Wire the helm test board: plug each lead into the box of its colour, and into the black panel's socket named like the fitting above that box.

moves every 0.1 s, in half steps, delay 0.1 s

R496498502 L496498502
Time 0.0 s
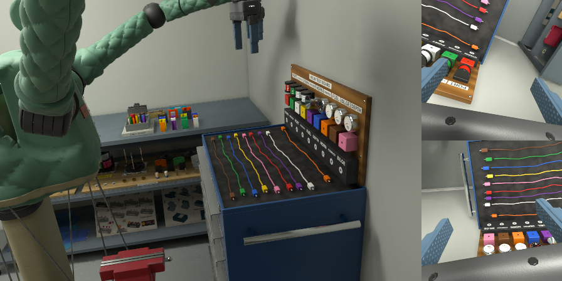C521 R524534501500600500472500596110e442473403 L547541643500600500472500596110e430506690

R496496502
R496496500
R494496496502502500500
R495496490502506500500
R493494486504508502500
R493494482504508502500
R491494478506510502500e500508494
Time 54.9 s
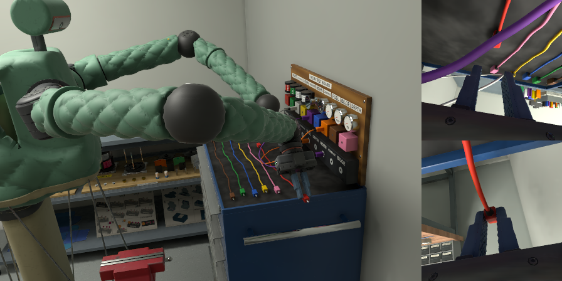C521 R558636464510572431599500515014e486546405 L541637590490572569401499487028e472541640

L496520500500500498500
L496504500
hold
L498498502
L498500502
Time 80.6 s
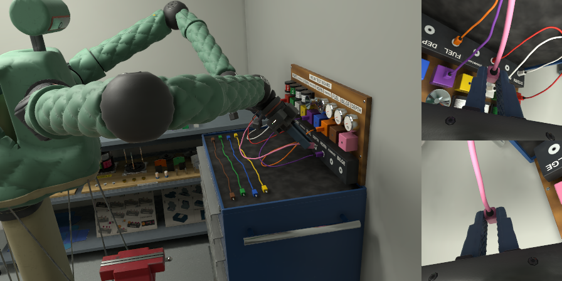C521 R565600479565572476534500594014e466535386 L547605562559572536449500586014e461508643

R515506553500460500500e513500513 L560522465500536500500
R511510555502460500500e512506509 L556534463498538500500
R511514557502462500500e515508511 L548550460498536498500
R513520555500462500500e519508515 L544562462498534498500
R523524549500468500500e527504525 L544572466500530500500e531570474
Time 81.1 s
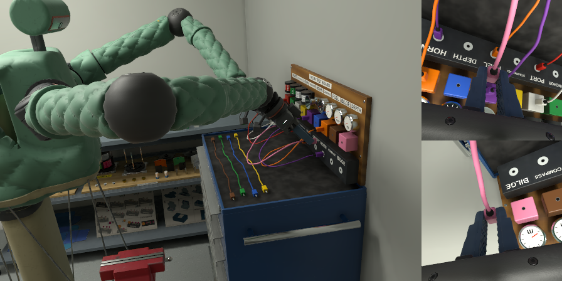C521 R569604493569572500500500600014e468536387 L562616553568572515478500598014e466518641

R534524538500476500500e532502532 L549576477500522500500e532576470
R549520525500488498500e538502538 L555566491498512500500e530574468
R557516515e540504540 L558556503e526570469
R554510511e540502540 L554540507e522560467
R544504508500500500500 L544526506500500498500
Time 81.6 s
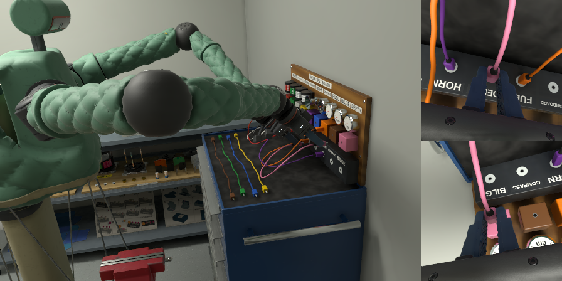C521 R581610499569572508489500599014e475536394 L575632550568573508489500599014e471532636

R528500505 L528510505
R514498503 L516502503
R504496502
hold
hold
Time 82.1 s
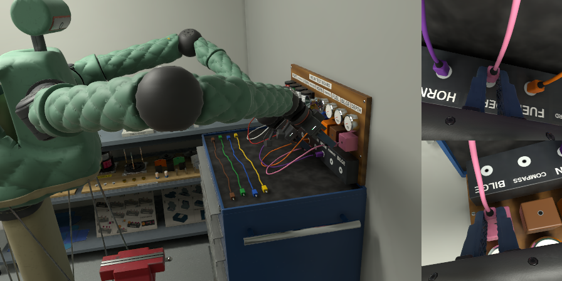C521 R587611500569572508489500599014e477536397 L582635550569572508489500599014e472535634

hold
R500496502 L500498504
R504496502 L504498504
R508496504 L508498504
R510496505 L512496503
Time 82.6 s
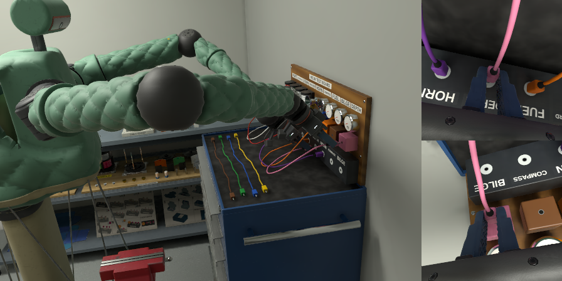C521 R589611500569572508488500599014e478536398 L583635551569572508489500599014e472536634

R512496505 L514496503
R514496503 L514496503e509520476
R516496503 L516496505
R520498503 L520498505
R518498503 L520498505
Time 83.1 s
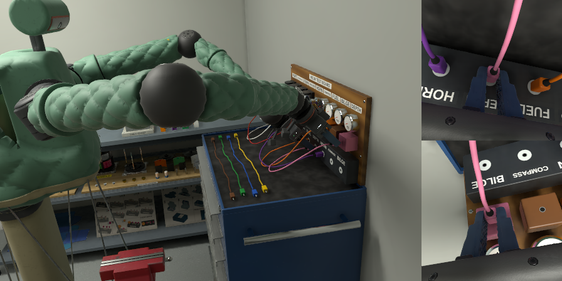C521 R592611500568573508488500599014e479535400 L586635551568573508489500599014e473537632

R516498503 L518500505
L514500503
hold
hold
R506498502 L506498502
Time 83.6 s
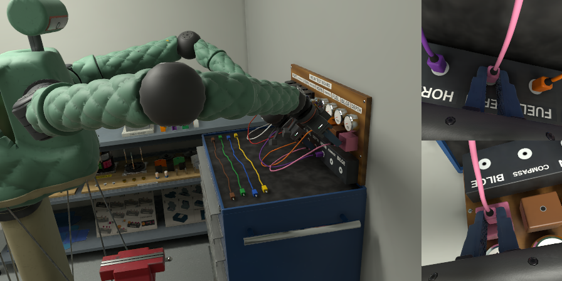C521 R592611500568573508489500599014e480535401 L586635551568573508488500599014e473538631

R500496502500500498511 L500498502500500496511
R498496502 L498498502
hold
hold
R490492501 L490490501
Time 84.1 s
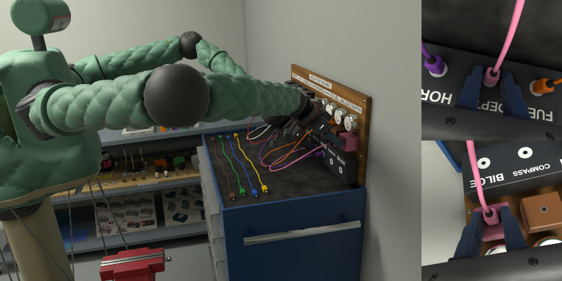C521 R593612501568573508488500599025e480536400 L587636552569572508488500599025e473538632

R480486499 L480486499
R468482496 L468482498e502502494
R448474495e487496485 L450472495e496486504
R430468492e477496475 L430460494e491472512
R414472489e470502466 L412452493500498502500e487464519
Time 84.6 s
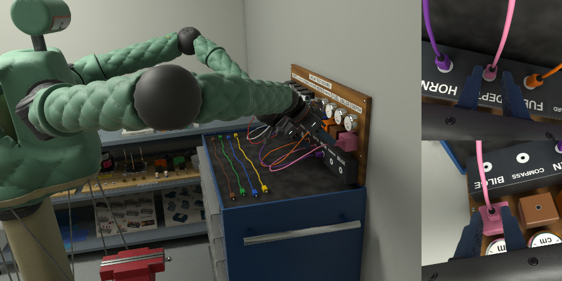C521 R583607499569572508488500599025e474534394 L577631550569572508488500599025e471531636

R407482485500504500500e468510464 L404444499500496502500e483458521
R413490475500514500500e472512470 L407438513500488500500e483456519
R428496468500522500500e481510479 L418434528500478500500e481456517
R446498465500532500500 L435438551500468500500e483462515
R462500468500536500500 L450454565500462502500e485472513
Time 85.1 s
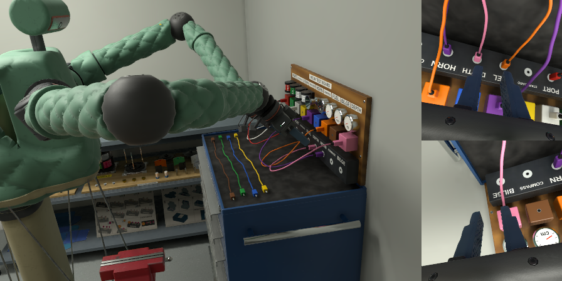C521 R562605491570572496506500600025e466536385 L554614557567571520471500596025e464516644

R473498477500540500500 L460470578500460502500e489486513
R475498485500540500503 L463482586500458500503e491496520
R470496496498540500500 L459492592500458500500e491500524
R464496506498540502500 L455494596500458500500e488502529
R459494518500540500500 L451496598500460500500e486504533
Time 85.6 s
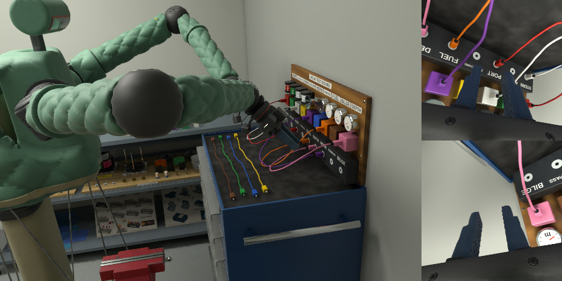C521 R555605489563572472541500591028e471534391 L544611579555572542439501579028e459511652

R459496526500540500500 L451498602500460500500e486508537
R458498532500540500500 L451498600500460502500e484506539
R460502534500540500500 L453500598502460502500e486510535
R458512534500540500500 L451510594502460500500e488516533
R460524534500540502500 L451522586500460500500e495524528
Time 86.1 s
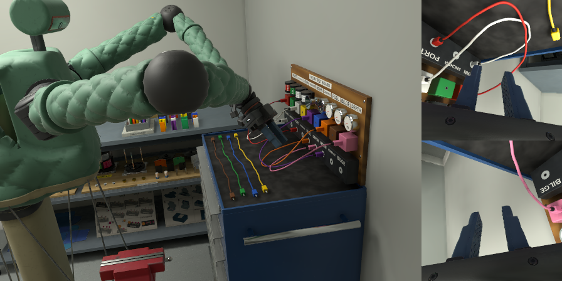C521 R545607497550572451571499571028e483530406 L532613604537572559415500553028e452510664

R460540530500540502500 L454532580500460500500e499532526
R461554526498540500500 L456544570500460500500e505542522
R461572520498540500500 L459558560500460500500e513554515
R467580516500538500500 L463566548500460500500e520562507
R471584511500538500500 L466568538502460502500e522564501
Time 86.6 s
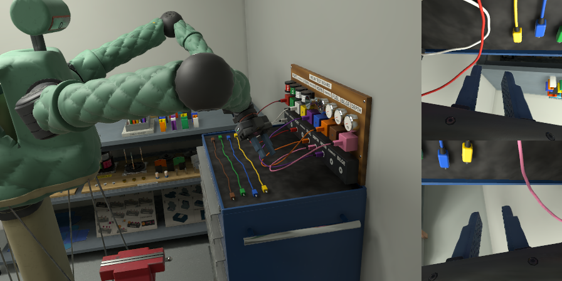C521 R536625503529572437591500542028e494537421 L522628620513572568402500519028e452519671

R476578505500540500500 L472564531502460500500e524564495
R480564501500538500500e528532546 L481550519500462500500e525558489
R486548499502534500500e522506545 L485538511500466500500
R492528502500524500500 L490524503500476500500
R494516500500516500500 L492516502500484500500
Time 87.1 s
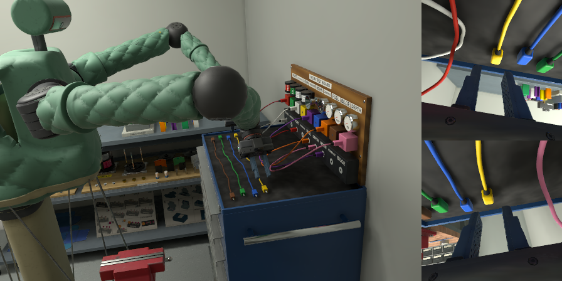C521 R533639503510572431599500514028e499543430 L519639624493572569400500491028e456530670

R496506502500508500500
hold
hold
hold
R498500500500498500500 L498502504
R498506496500496500500 L498508508
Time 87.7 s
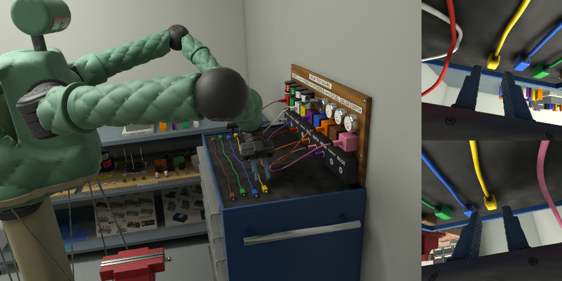C521 R533640503508572431599500512028e500545430 L519640624492572569401500489028e456532670

R499514490 L495516512
R499520486500498500500 L495522514
R499522486 L495522514
R499518488 L497516512
R498508494 L498508508
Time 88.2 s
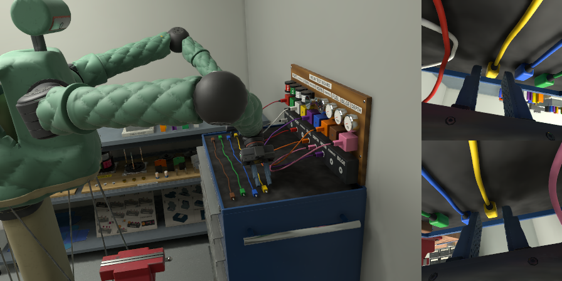C521 R533645500509572431599500514028e499547428 L518645627492572569401500489028e456535671

R498500498 L496502504
hold
R498496500500500498472 L496498502498500498472
hold
L498496502500500500500
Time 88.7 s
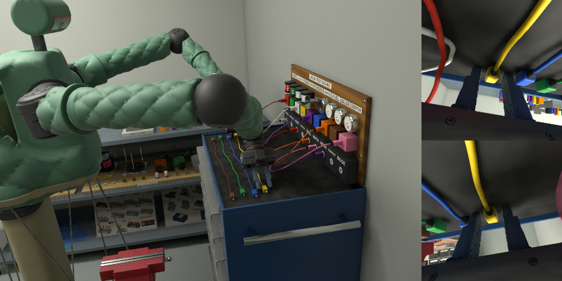C521 R533646499510572431599500514014e499547428 L518646627493572569401500489014e456535672

hold
hold
hold
R496484502 L496486500
R496468504500498500500 L496470498500502500500e502488492
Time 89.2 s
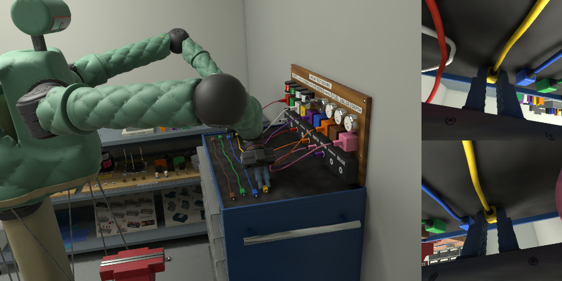C521 R533645499510572431599500514014e499547428 L518645627492572569401500489014e456535672

R496448508500492500500 L498452496500508500500
R495436512500486500500 L498440492500514500500
R497426520500476500500e498460508 L501434488500524500500
R499422528500468500500 L505432488500532500500
R504416538500462500500 L510428493500538500500e482452503
